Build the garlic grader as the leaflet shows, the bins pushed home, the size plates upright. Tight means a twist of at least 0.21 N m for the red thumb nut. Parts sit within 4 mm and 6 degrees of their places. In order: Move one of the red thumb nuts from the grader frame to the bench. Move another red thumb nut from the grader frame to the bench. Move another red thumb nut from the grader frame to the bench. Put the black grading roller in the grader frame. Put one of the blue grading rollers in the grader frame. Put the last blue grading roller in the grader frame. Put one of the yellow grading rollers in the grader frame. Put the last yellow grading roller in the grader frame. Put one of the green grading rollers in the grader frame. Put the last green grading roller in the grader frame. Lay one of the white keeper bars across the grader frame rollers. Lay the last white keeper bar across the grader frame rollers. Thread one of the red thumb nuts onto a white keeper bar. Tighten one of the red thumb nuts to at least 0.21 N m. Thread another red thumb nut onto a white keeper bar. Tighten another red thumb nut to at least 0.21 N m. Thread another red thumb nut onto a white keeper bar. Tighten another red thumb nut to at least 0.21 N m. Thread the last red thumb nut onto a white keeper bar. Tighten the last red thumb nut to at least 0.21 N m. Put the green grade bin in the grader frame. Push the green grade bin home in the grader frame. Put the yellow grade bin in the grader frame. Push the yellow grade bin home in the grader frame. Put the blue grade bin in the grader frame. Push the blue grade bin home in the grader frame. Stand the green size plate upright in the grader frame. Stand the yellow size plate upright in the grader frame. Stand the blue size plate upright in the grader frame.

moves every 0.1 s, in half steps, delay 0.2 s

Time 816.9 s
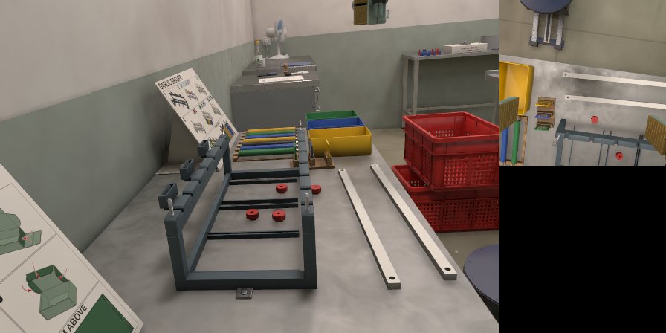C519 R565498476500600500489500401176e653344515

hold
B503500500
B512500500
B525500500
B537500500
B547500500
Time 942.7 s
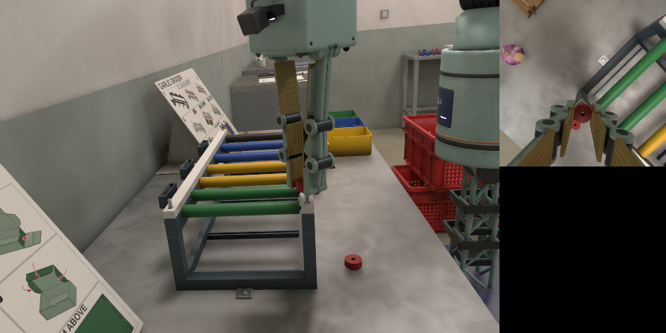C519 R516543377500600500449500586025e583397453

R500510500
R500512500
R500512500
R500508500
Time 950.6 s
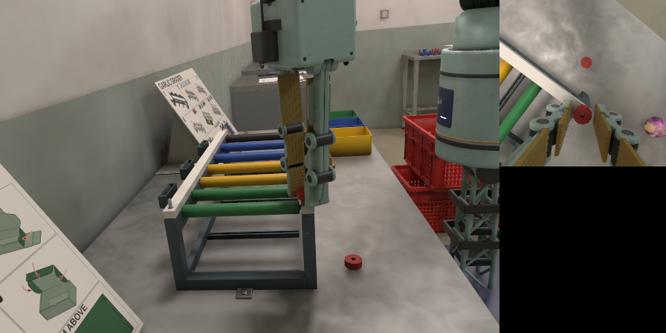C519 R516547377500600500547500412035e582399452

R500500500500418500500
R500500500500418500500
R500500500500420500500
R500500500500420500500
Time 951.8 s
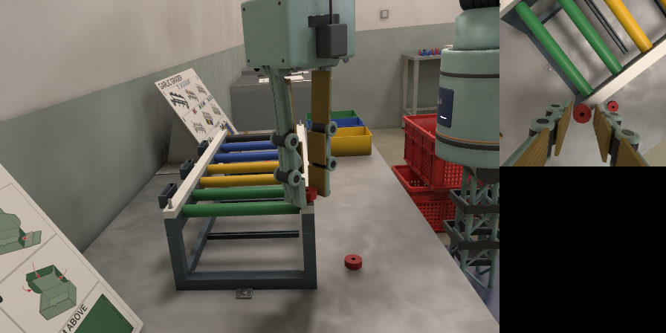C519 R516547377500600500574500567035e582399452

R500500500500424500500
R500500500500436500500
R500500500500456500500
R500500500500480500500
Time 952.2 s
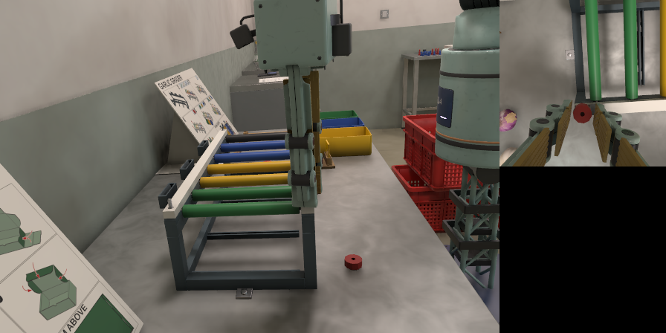C519 R516547377500600500524500597035e582400452

hold
hold
R500500500498500501479
hold
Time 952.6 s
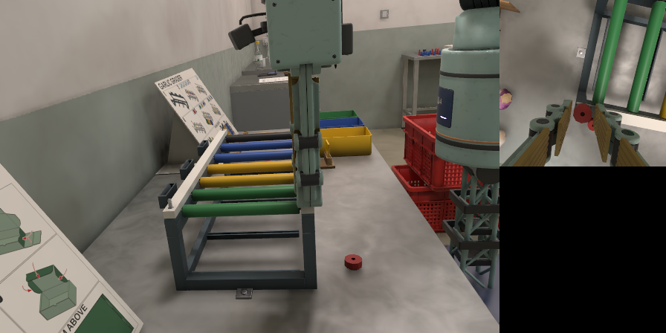C519 R516547377500600500504500600035e582400452

hold
hold
hold
hold
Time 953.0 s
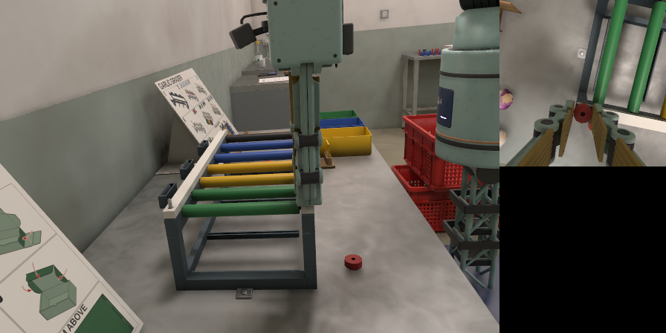C519 R516547377500600500503500600027e583399452

R500500500502506499500
R500500500502534499500
R500500500500566500500
R498500501500580500500
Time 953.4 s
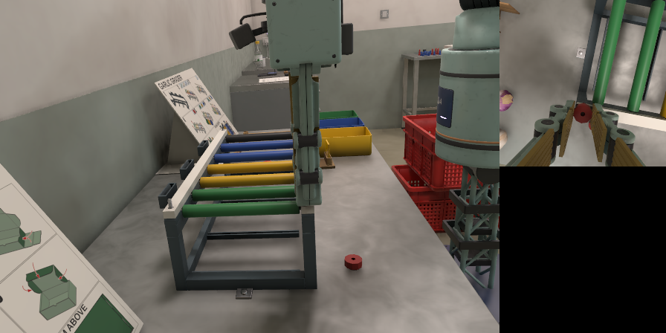C519 R516547377500600500508500600026e582399452

R498500501500582500500
R500500500500582500500
R500500500500582500500
R501500502500582500500
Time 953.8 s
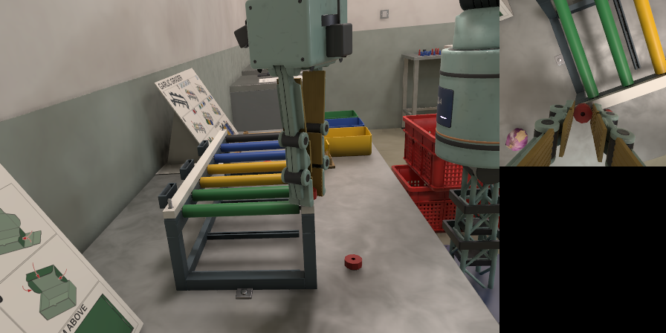C519 R516547377500600500562500579026e582399452

R499500503500582500500
R499500503502580499500
R501500502500580500500
R501500502500582500500
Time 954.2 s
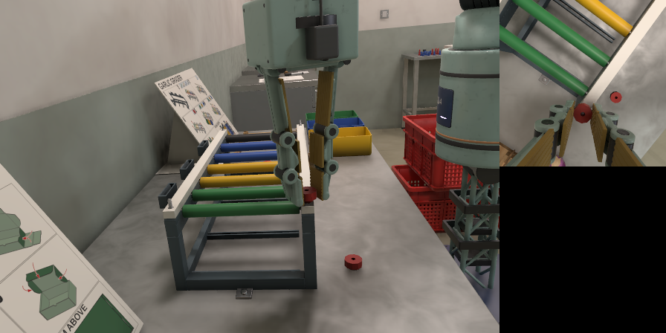C519 R516547377500600500596500529026e582399452

R501500502502582499500
R501500502502582499500
R501500502500582500500
R502500503500582500500
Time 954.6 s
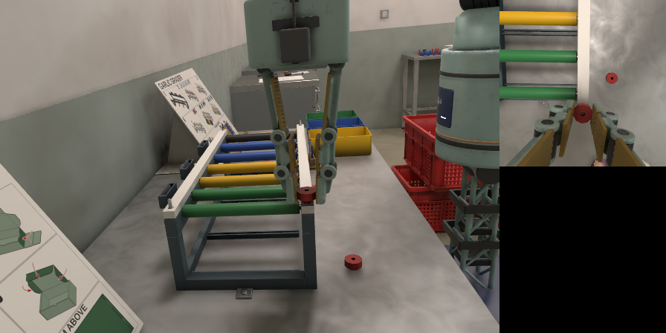C519 R516547377500600500595500470026e582399452

R502500503502582499500
R501500502502582499500
R501500502500582500500
R503500501500582500500
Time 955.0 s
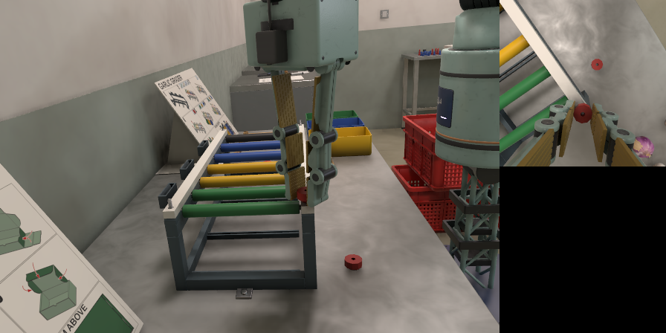C519 R516547377500600500561500421026e582399452

R503500501500582500500
R503500501501582497500
R503500501499582498500
R503500501500582500500
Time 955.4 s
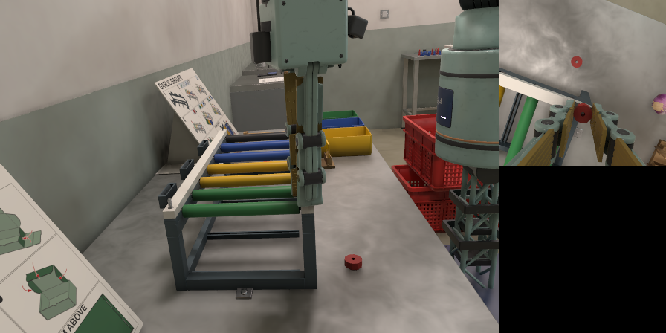C519 R516547377499600500504500400026e583399452

R503500501500580500500
R503500501499580498500
R503500501499582498500
R502500499500582500500
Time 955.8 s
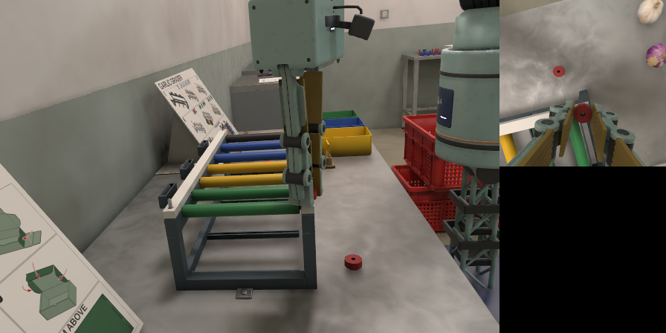C519 R516547377499600500447500415026e582399452

R502500499500582500500
R502500499500582500500
R502500499500582500500
R502500499500582500500
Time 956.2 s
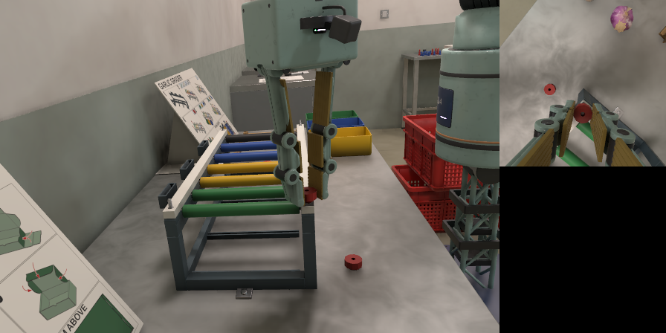C519 R516547377500600500408500461026e582400452

R502500499499582498500
R502500499498574501500
R502500499498562501510
R502500499500542500508
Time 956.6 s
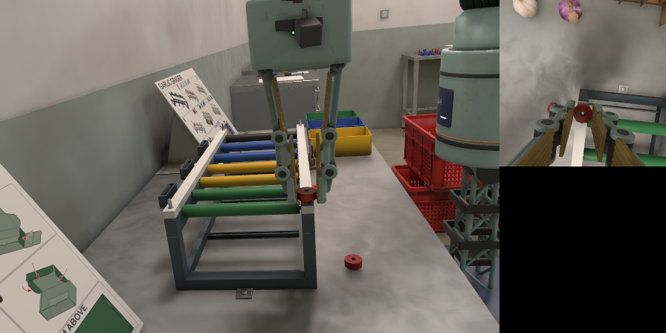C519 R516547377500600500402500520026e582400452

hold
R500498500500504500500
hold
R500500500500478500500
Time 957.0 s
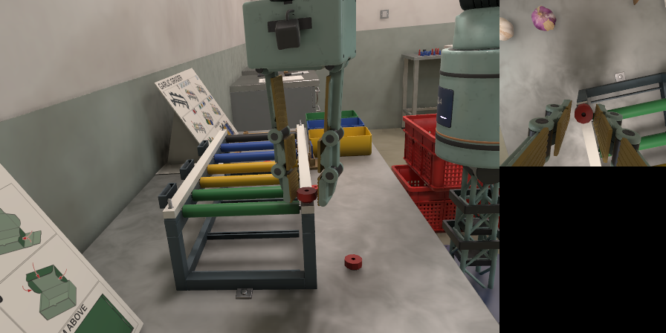C519 R517547377500600500410500544036e583400452

R500500500500444500500
R500500500500422500500
R500500500500416500500
R500500500500416500500
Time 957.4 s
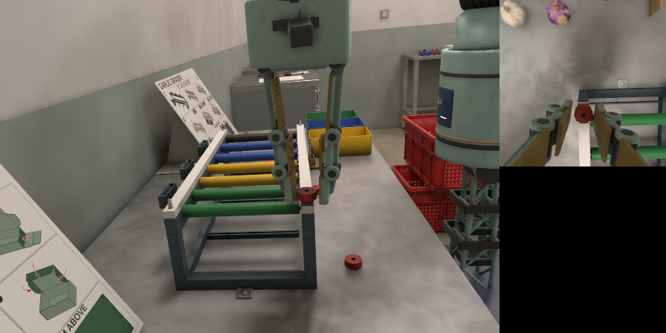C519 R516547377500600500402500520034e583399452

R500500500500416500500
R500500500500416500500
R500500500502418499500
R500500500502418499500
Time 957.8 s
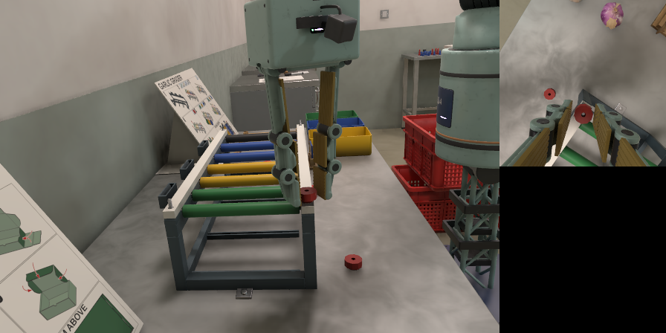C519 R516547377500600500409499458034e583399452

R500500500500416500500
R500500500500416500500
R500500500500418500500
R500502500500418500500
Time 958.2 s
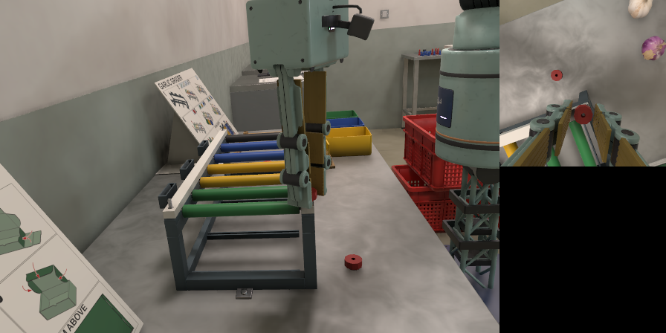C519 R516547377500600500450500413034e583399452

R500500500500418500500
R500500500500416500500
R500500500500416500500
R500500500500416500500
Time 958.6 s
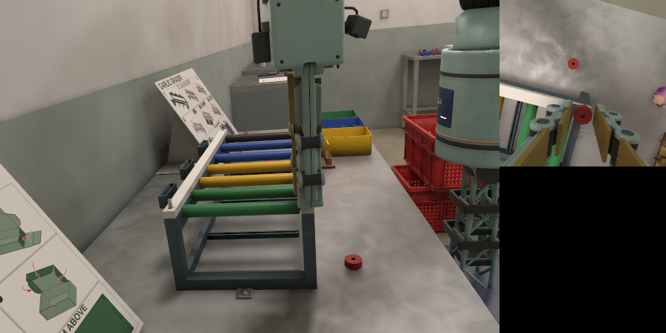C519 R516547377500600500509500400034e583399452

R500500500500418500500
R500500500500418500500
R498500501500416500500
R500500500500416500500
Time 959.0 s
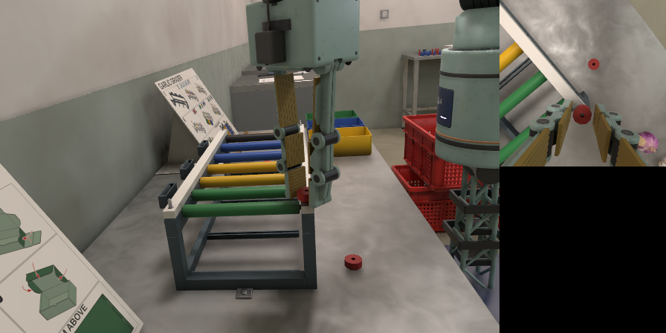C519 R516547377500600500566500425034e583399452

R500500500500418500500
R500500500500418500500
R500500500500416500500
R500500500500416500500
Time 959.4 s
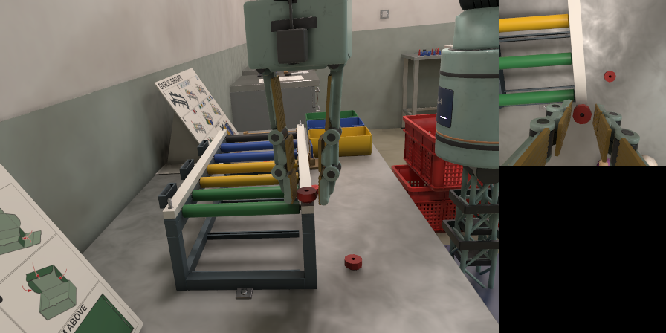C519 R516547377500600500597500477034e582399452

R500500500500416500500
R500500500500418500500
R500500500500418500500
R500500500500418500500
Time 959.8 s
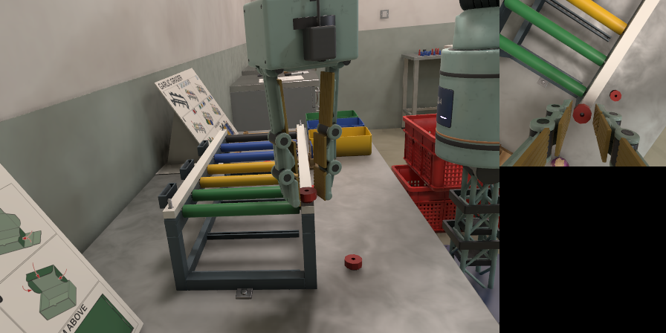C519 R516547377500600500592500538034e582399452

R500500500500416500500
R500500500500416500500
R500500500500416500500
R500500500500418500500
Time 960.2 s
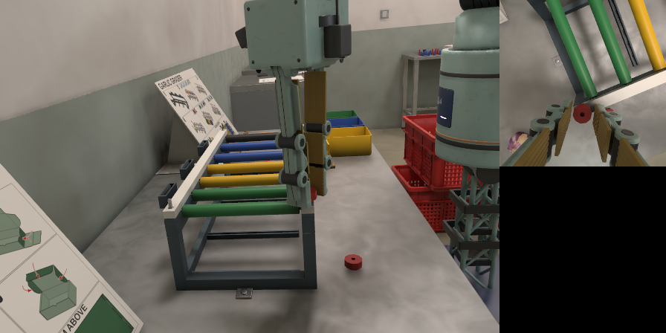C519 R516547377500600500553500585034e582400452

R500500500500418500500
R500500500500416500500
R500500500500420500500
R500500500500428500500
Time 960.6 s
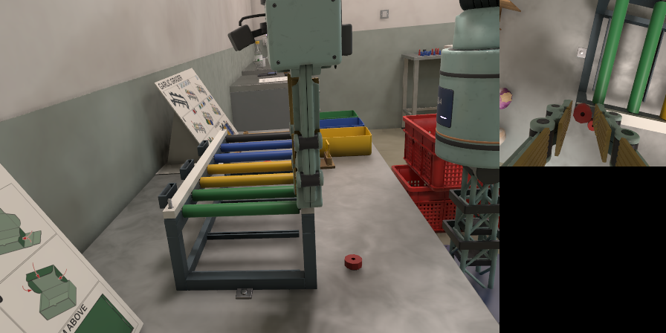C519 R516547377500600500495500600034e582400452

R500500500500448500500
R500500500498474501500
hold
hold
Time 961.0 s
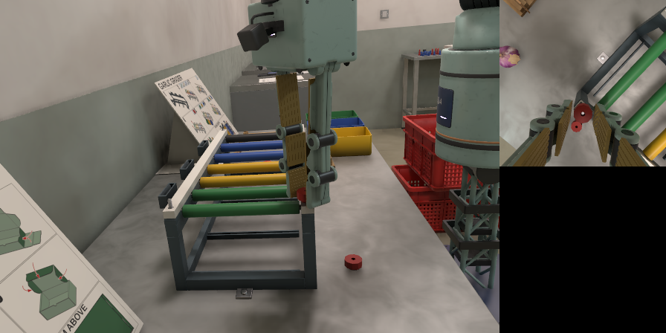C519 R516547377500600500451500587034e582400452

hold
R500500500502502499479
hold
R500500500500500500500
hold
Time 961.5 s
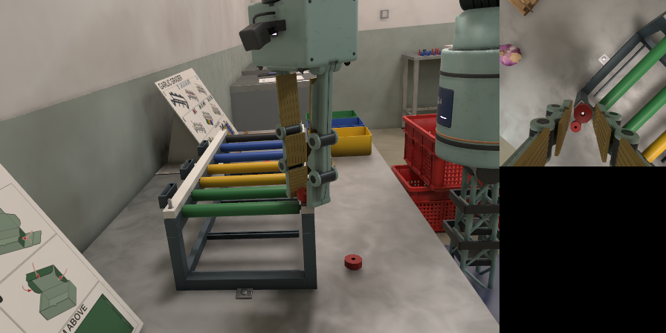C519 R516547377500600500450500587034e582399452

hold
hold
R500498500500518500500
R500498500500552500500
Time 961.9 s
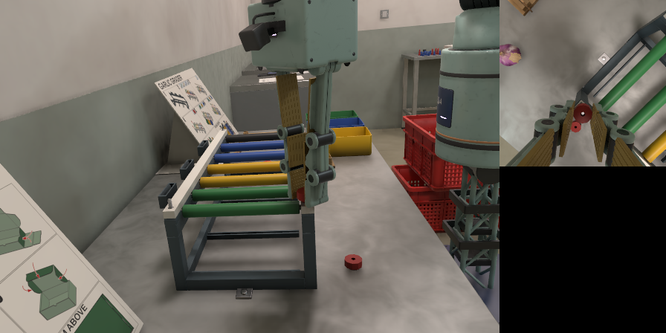C519 R516547377500600500450500587026e582399452

R500498500500576500500
R500498500500582500500
R500498500500582500500
R500498500500584500500
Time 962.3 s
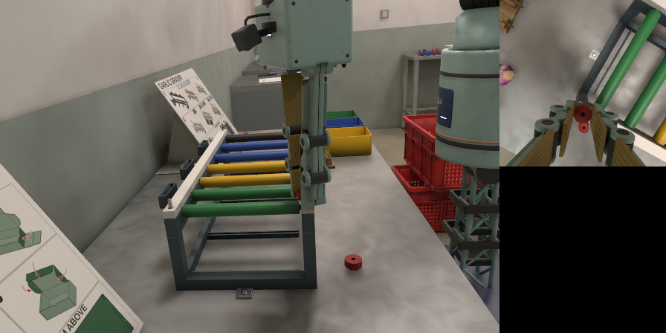C519 R516547377500600500481500598026e582399452

R500498500500584500500
R500498500500584500500
R498498501500584500500
R498498501500582500500
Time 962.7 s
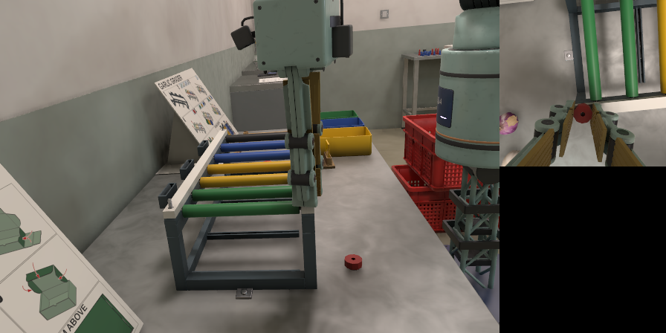C519 R516547377500600500541500591026e582400452

R499498503500582500500
R501498502500584500500
R501498502500584500500
R501498502500584500500
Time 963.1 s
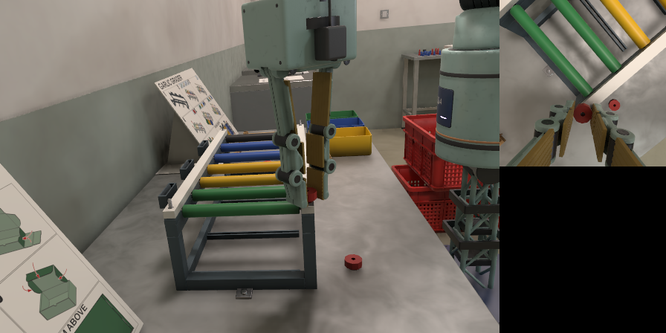C519 R516547377500600500586500551026e582400452

R501498502500584500500
R501498502500582500500
R501498502500582500500
R502498503500584500500
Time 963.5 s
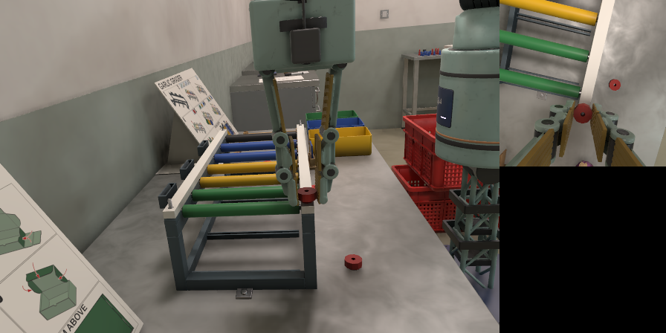C519 R516547377500600500600500491026e582400452

R502498503500584500500
R502498503500584500500
R501498502502582499500
R503498501502584499500
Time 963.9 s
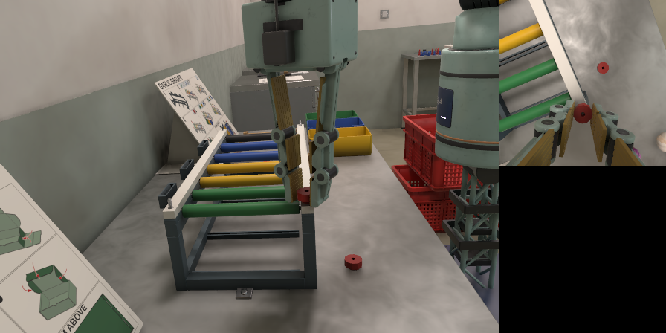C519 R516547377499600499576500435026e582399452

R503498501500584500500
R503498501500582500500
R503498501499582498500
R503498501499584498500
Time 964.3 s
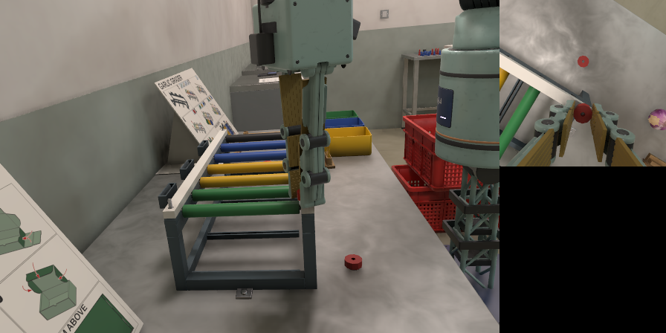C519 R516548377499600500523500403026e582400452

R503498501499584498500
R503498501500584500500
R503498501500584500500
R503498501500582500500
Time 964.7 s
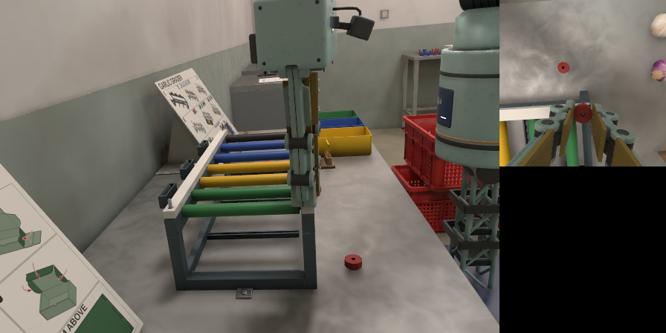C519 R516548377500600500463500407026e582400452

R502498499499582498500
R502498499499584498500
R502498499500584500500
R502498499500584500500
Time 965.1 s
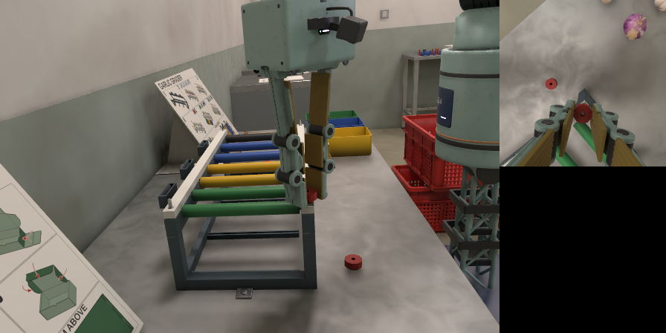C519 R516548377500600500416500446026e582400452

R502498499500582500500
R502498499498580501500
R502498499498574501500
R502498499500556500510
